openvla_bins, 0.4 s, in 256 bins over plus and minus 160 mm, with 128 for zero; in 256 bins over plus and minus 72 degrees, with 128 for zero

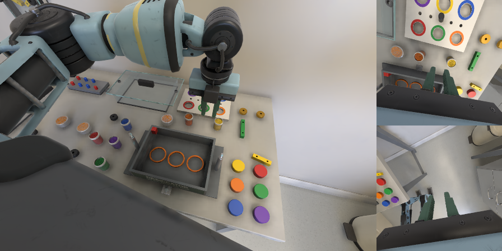R 428 155 188, 0 59 80, 91 32 -24, 26. L 61 -40 447, 0 60 80, 97 18 -14, 20. Base. Camera 425, 0 -60 -80

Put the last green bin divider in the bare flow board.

128 128 128 128 128 128 60 200 131 131 128 128 128 47 128 128 128
